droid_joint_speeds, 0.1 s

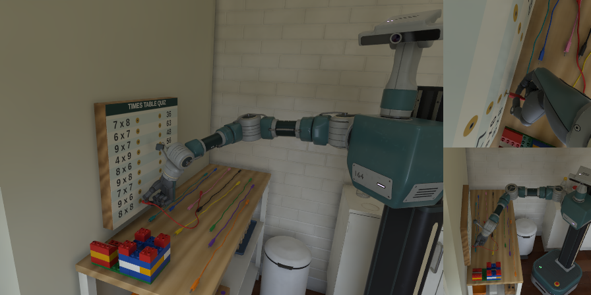R joints 83 47 -97 75 -114 63 -1, 709 -305 74, 76 23 -60, -38 -60 -70, 1, tips 17 34 107, 19 56 108, 6 45 64, -10 43 57, -22 42 51. Torso joints 586. Base. Camera 667 543 511, -24 -93 -26, -97 24 5

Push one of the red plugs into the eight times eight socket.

[0.02, 0.00, 0.01, 0.00, 0.01, 0.02, -0.01, 1.00, 0.008, 0.070, -0.050, 0.008, -0.061, -0.041, 0.000, -0.008, 0.018, 0.000, 0.000, 0.000, 0.000, 0.000, 0.000, 0.000, 0.000, 0.000, 0.00]
